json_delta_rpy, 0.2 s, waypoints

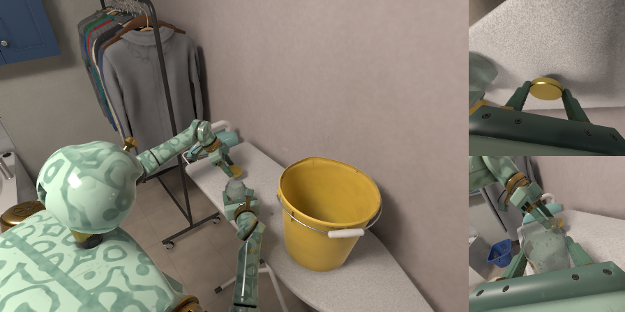R 622 23 877, 71 69 -17, 70 -72 0, 71. L 740 121 870, 26 -42 -87, 85 52 0, 63. Camera 1 -381 1576, 68 44 -59, 52 -85 -3

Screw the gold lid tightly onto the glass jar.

{"right": {"position": {"x": 0.1, "y": -0.1, "z": -0.7}, "rotation": {"roll": -0.1, "pitch": 0.1, "yaw": 0.0}, "grip": 0.55}, "left": {"position": {"x": 0.1, "y": 0.0, "z": -0.2}, "grip": 0.48}}
